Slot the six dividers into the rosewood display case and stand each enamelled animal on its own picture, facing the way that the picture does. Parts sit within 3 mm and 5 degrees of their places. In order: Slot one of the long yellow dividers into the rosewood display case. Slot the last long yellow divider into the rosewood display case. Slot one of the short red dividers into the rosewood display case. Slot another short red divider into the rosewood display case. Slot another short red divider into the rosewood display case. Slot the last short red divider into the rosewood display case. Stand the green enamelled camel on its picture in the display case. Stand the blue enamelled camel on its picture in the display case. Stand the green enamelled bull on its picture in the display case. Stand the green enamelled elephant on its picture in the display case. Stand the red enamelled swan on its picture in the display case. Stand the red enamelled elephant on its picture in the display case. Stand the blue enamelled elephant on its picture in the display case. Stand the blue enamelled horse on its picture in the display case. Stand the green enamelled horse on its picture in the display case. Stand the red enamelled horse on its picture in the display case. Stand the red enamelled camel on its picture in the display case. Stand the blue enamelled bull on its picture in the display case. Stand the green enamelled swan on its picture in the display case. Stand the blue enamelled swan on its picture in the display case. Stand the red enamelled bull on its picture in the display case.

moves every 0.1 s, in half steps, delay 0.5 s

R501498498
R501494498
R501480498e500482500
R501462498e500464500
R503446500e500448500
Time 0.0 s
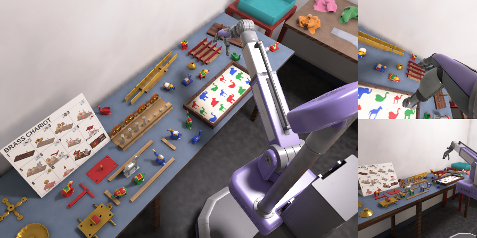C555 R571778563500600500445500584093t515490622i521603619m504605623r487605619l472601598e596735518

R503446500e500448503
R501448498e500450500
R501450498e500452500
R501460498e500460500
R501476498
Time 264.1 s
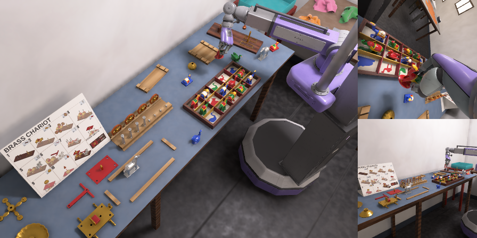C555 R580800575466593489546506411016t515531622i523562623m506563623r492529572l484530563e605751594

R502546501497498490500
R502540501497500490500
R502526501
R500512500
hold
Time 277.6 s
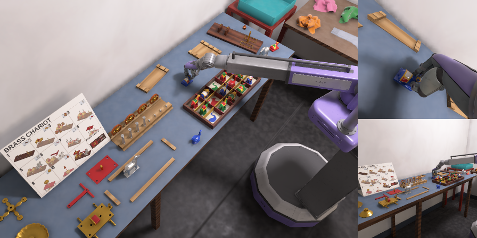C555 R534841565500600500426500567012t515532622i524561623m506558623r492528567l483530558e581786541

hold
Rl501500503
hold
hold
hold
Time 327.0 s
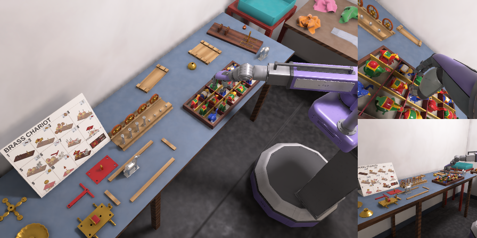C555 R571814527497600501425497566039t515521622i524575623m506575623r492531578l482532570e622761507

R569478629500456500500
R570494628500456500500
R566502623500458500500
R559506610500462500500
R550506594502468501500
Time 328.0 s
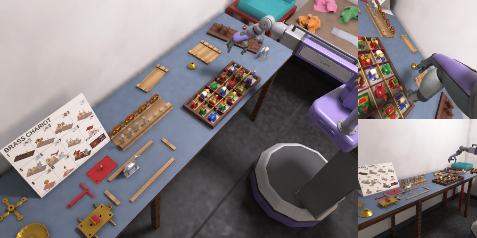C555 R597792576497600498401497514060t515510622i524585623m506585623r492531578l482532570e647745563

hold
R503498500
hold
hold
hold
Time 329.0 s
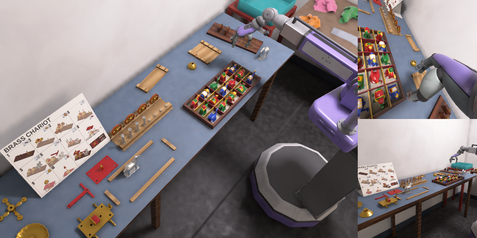C555 R602793585497600498400497502060t515510622i524585623m506585623r492531578l482532570e650746571

hold
hold
hold
hold
hold
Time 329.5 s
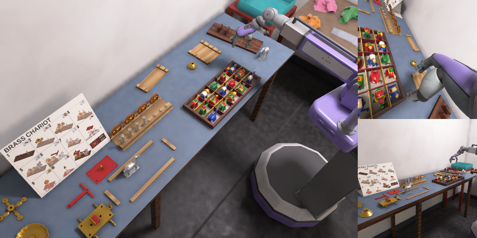C555 R602793585497600498400497502060t515510622i524585623m506585623r492531578l482532570e650746571

done
